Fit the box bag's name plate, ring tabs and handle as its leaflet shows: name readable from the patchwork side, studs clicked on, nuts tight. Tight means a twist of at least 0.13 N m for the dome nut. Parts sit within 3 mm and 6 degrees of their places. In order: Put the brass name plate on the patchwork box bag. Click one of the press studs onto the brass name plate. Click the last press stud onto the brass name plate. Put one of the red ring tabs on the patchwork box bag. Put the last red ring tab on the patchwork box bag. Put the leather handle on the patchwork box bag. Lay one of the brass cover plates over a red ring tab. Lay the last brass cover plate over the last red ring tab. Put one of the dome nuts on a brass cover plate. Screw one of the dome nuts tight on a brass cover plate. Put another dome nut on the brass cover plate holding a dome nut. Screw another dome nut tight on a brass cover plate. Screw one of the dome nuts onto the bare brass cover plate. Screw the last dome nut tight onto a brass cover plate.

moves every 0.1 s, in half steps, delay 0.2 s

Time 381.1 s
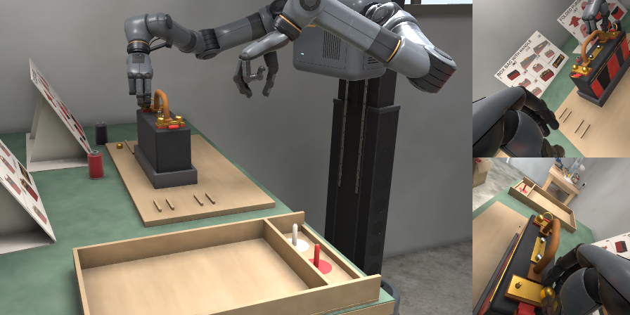C519 R435581614500600500507500400010t516536622i525564624m506560622r487541561e473553714 L512559540501600500600499503022t517473624i525434625m506434625r487459566e614549557

R504500495499612502500t506524489m500494497
R502498495499614502500t505522491i499486496m500496498r500501498
R501498494499616502500t503515495i499491498m500497499
R501498494502616501500t501504499i500498500m500499500r500500501
R501498494502586501500t500499500i500501500m500501500r500499501
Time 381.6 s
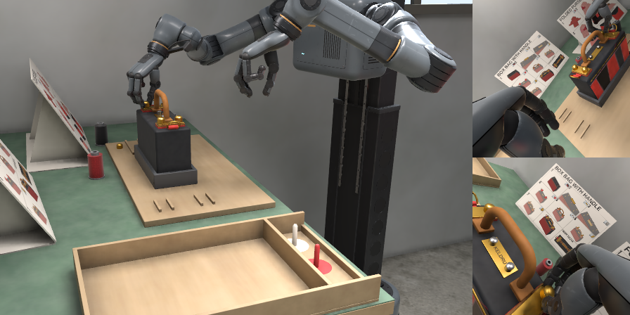C519 R436581614500600500420501440007t515537622i525564624m506557622r487542557e476559714 L512558541501600500600499503022t517473624i525434625m506434625r487459566e614549557

R500496496501500503500i500502500m500501500
R501496498500420500500t501499499i500503499m500502499
R501498503500390500500t501500499m500502499
R501498503500386500500i500501500e487480571
R499500502500384500500i500498500
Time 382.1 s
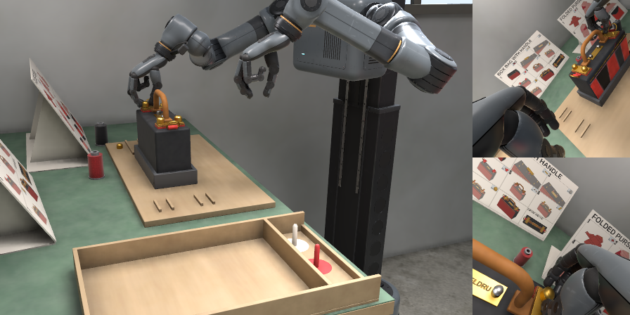C519 R436581613501600501406501466013t515533623i525566624m506559623r487541558e477560707 L512559540501600500600499503022t517473624i525434625m506434625r487459566e614549557

R498500499498384499500t502496502i500499501m500505503r500499509
R498500499498388499500t502497501i500502500
R497500501496402498500t502505500i500499500m500500501r500500506
R499500502496442498500t502518494i499492498m500491497r500501499
R500498500498480499500t503528489i499486496m500486494r500500497
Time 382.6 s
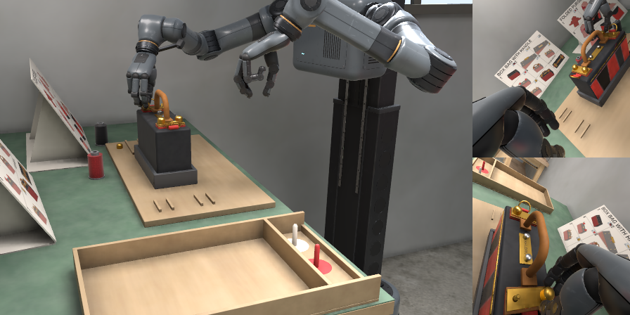C519 R435581613499600501486501401018t517531623i525567624m506564624r487540564e473554716 L512559540501600500600499503022t517473624i525434625m506434625r487459566e614549557

R503498499t500496501i500502501m500498501r500500502
Rt501505498i500497499m500499500r500500502
Rt502517494i499491498m500494498r500500499
Rt503525490i499488496m500491495
Rt502520492i499490497m500493496r500500497
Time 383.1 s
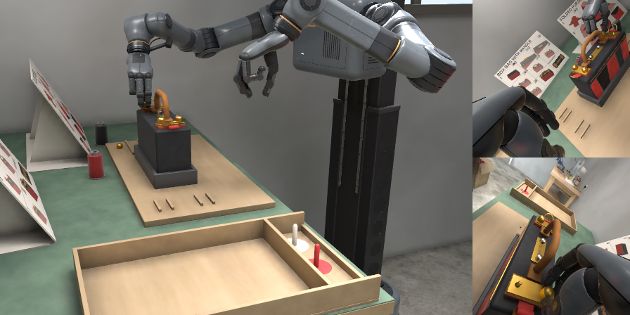C519 R435581613499600499512500401012t517534623i525566624m506560624r487540566e473552713 L512559540501600500600499503022t517473624i525434625m506434625r487459566e614549557

R503500499500510500500t503522491i499489497m500492496r500500497
R503500499503550499500t503524489i499487496m500490495
R503500499503590499500t503525488r500500497
R503500499500608500500t503526488i499486495m500489495r500500497
R503500499499614502500t503525489
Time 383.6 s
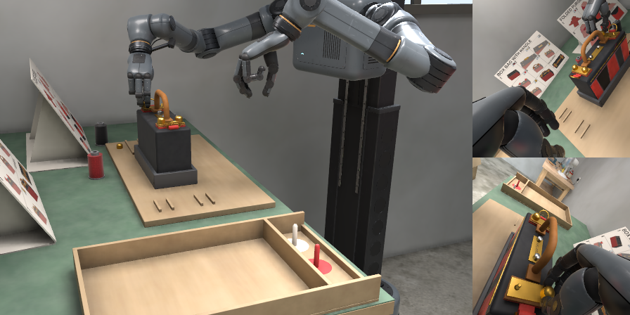C519 R435581613500600501495501400009t517536622i525564624m506559623r487541561e473553716 L512559540501600500600499503022t517473624i525434625m506434625r487459566e614549557

R502500496499616502500t503524490i499486496r500501498
R499500497499608502500i499487496m500489495r500501498
R499500497499566502500t504523491m500490496
R498500499500524500500t504522491i499489496m500491496r500501499
Rt504521492i499490497m500492496
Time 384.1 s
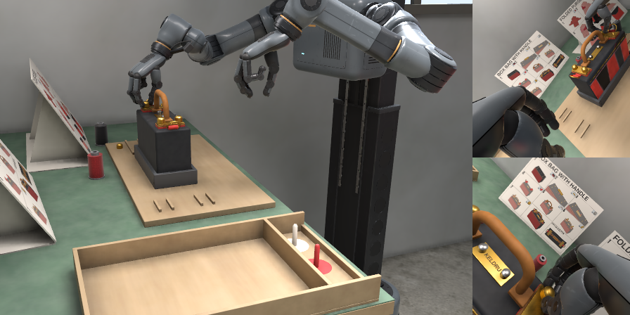C519 R436581613500600500412500453009t516536622i525564624m506559623r487541558e475559711 L512558540501600500600499503022t517473624i525434625m506434625r487459566e614549557

Rt504520492
R497500501502508501500t503515495i499493498m500494497
R496500498502548501500t501505498i500497499m500498499
R497500497500576500500t499500500i500501500m500501500
R496498498500516500500t499499500m500502500
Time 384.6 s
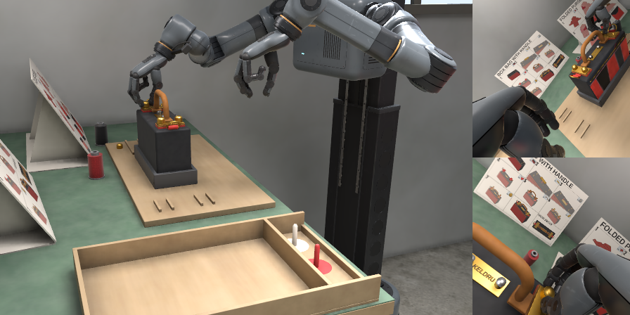C519 R436581613500600501406500465009t517536622i525564624m506559623r486542557e476559708 L512558540501600500600499503022t517473624i525434625m506434625r487459566e614549557

R497498501500432500500t500499500i500502500m500502500
R498498504500394500500t501500499i500503500m500502500
R499498506500386500500t500500499i500502500m500502500
R498498504498384499500i500499500
R498500499498384499500t501497501i500499501m500502501r500498510
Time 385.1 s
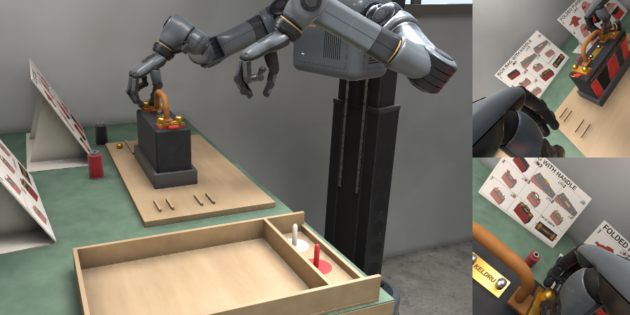C519 R436581613500600501413501451016t516531623i525566624m506562624r486542557e476559710 L512559540501600500600499503022t517473624i525434625m506434625r487459566e614549557

R498500499498388499500t501499500i500501500m500500501
R497500501498396499500t501505499i500499499m500497499r500499507
R497500501496432498500t500502501i500496500m500496500r500500503
R500498500496474498500i500497500m500496500
Rt500496501i500497501
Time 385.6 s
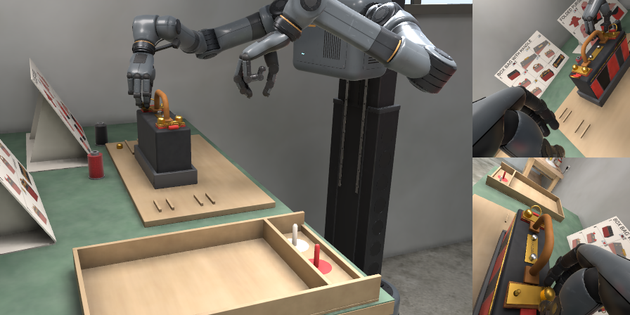C519 R435581613499600501500501400017t517531623i525566624m506563624r487540566e473552715 L512559540501600500600499503022t517473624i525434625m506434625r487459566e614549557

Rt501508497i500498499m500497498r500500499
R500500500500500500500t502519493i499492497m500493496r500500497
Rt502522492i499491496m500491495
Rt502517494i499493498m500493497r500500497
R500498500500504500500t502517494i499492498m500492497r500500497
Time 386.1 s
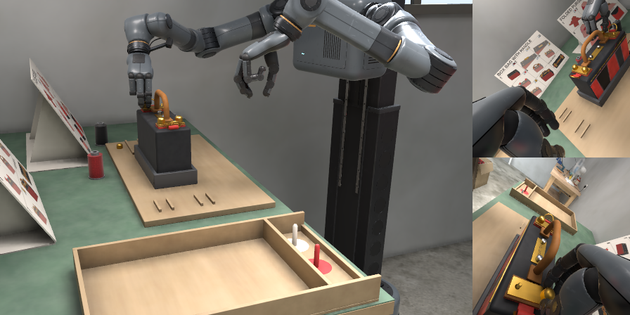C519 R436581613499600500512500401011t517534623i525563624m506560624r487540566e473552713 L512559540501600500600499503022t517473624i525434625m506434625r487459566e614549557

R500498500502542501500r500500497
R502500501502584501500t502518493i499491497m500491496r500500497
R502500501500604500500t502519493i499490497r500500497
R503500499500608500500t503521492i499489496m500490496
R501500498500610500500t503523491i499487496m500489495r500501497
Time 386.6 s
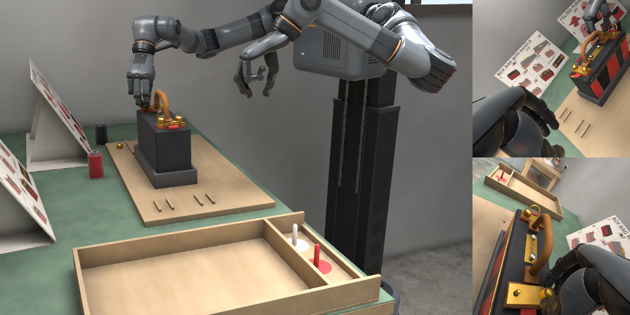C519 R436581613499600501480501402009t517535622i525563624m506559623r487540561e473553717 L512559540501600500600499503022t517473624i525434625m506434625r487459566e614549557

R501500498500614500500t502521492i499489496m500490495r500501498
R499498497502616501500t501510497i500495499m500496498r500501500
R499498497502612501500t500500499i500501500m500501500r500499502
R498496499501546503500t500499500i500502500m500502500
R497496501502452501500t500499500i500503500m500502500e488490541
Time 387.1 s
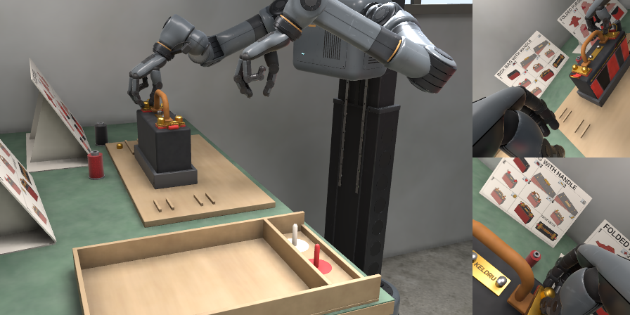C519 R436581613501600500405501470009t517535623i525563624m506558623r487541558e476559707 L512558540501600500600499503022t517473624i525434625m506434625r487459566e614549557

R500498504501400498500t501500500i500503500m500502500
R499498506501386498500t500500499i500501500
R498498504500386500500i500499500
R500500500498388499500t500501500i500497500
R498502499499390497500i500496500
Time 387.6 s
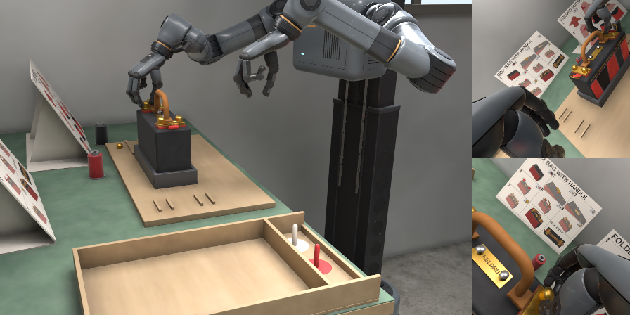C519 R436581613500600501421501438016t517532623i525566624m506562624r487540559e475557714 L512558541501600500600499503022t517473624i525434625m506434625r487459566e614549557

R496502500499390497500i500496500
R497500501496414498500t500501501i500502500m500501500r500500507
R502498501496458498500t500498501i500499500
R502498501t501509497i500494498m500495498r500500505
Rt502522492i499487497m500489496r500501498
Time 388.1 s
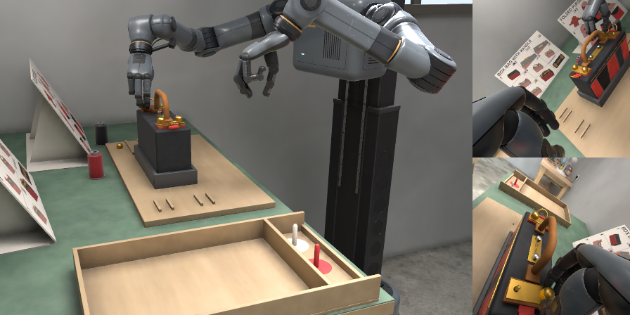C519 R435581613499600500507501400015t517532623i525565625m506563624r487540561e472551714 L512559540501600500600499503022t517473624i525434625m506434625r487459566e614549557

Rt503525490i499486496m500487495r500500497
Rt503520492i499488496m500491496r500500497
R500498500500524500500t503518493i499489496m500492497r500500497
R502500501502568501500t503517494i499490497e511528525
R502500501502600501500m500493498r500500497e516542518
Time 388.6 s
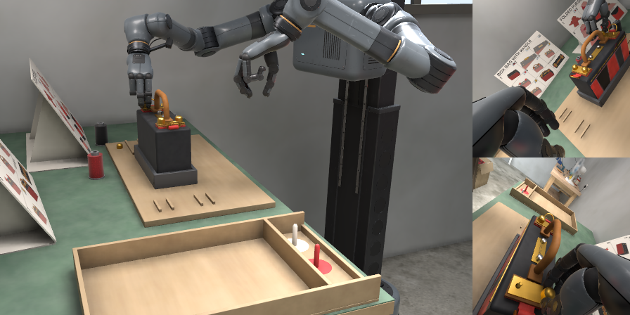C519 R435581613500600500512500401009t517535622i525562624m506559623r487540563e472551714 L512559540501600500600499503022t517473624i525434625m506434625r487459566e614549557

R503500499500610500500t502519493i499489497m500493497r500500497
R503500499500614500500t502520492i499488496m500492496
R501500498500614500500r500501498
R499500497501592503500t502518493
R498498499501548503500i499490497m500493497r500501499
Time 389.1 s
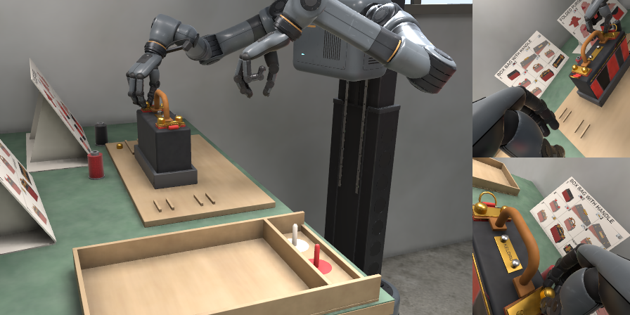C519 R436581613500600501431501428009t517535622i525563625m506559624r487540559e475559715 L512558540501600500600499503022t517473624i525434625m506434625r487459566e614549557

Rt503518494m500494497r500501499
Rr500501499
Rt503517494r500501499
R498498499501522498500t501510497i500495499m500497499
R498498499501568498500t500501500i500499500m500499500r500499500
